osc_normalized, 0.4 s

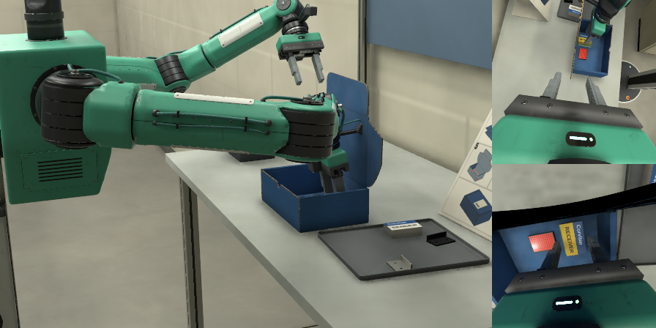R 657 -47 50, 18 2 -98, 2 -100 -1, 54. L 707 223 280, 2 -61 -79, -100 -1 -2, 50. Base. Camera -36 -1608 602, 28 92 -27, 95 -30 -3

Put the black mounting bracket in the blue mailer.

[-0.003, -0.080, 0.448, -0.004, 0.002, 0.000, 0.01, 0.000, 0.002, 0.000, 0.000, 0.000, 0.000, 0.09, 0.000, 0.000, 0.000]
